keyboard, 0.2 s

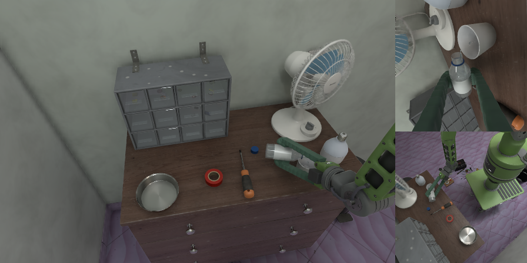R 274 658 531, -27 50 82, -9 84 -54, 53. Camera 742, -3 71 70, 100 5 0

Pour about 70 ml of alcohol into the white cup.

> r1 w1 k1 e1 j1 x2
